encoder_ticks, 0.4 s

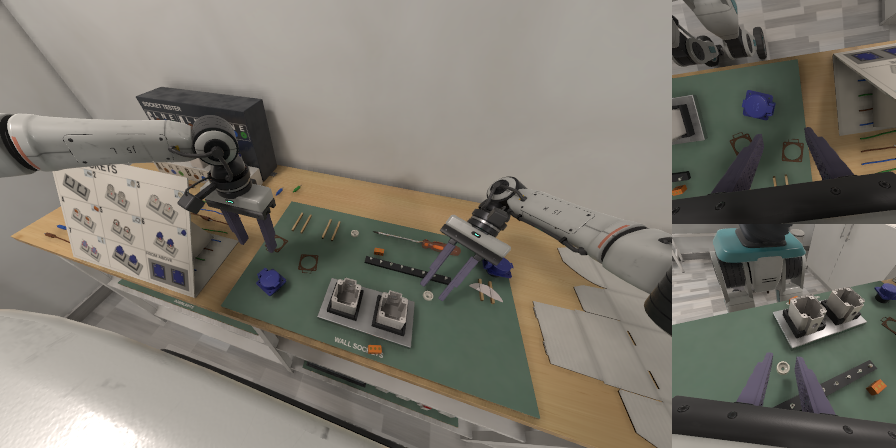R joints 78 16 -103 40 -49 99 -129, 452 -120 53, -62 35 -70, 50 87 0, 37. L joints 104 65 -112 114 -89 79 -132, 406 310 115, 0 0 -100, -1 100 0, 68. Torso joints 377. Base. Camera 146 25 545, 64 21 -74, 31 -95 0
2936,2235,872,2508,1492,3175,577,37,3229,2791,777,3351,1041,2952,550,68,377,0,0,2048

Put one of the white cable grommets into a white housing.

2930,2230,870,2501,1486,3169,572,37,3228,2791,777,3350,1041,2952,550,68,377,0,0,2048
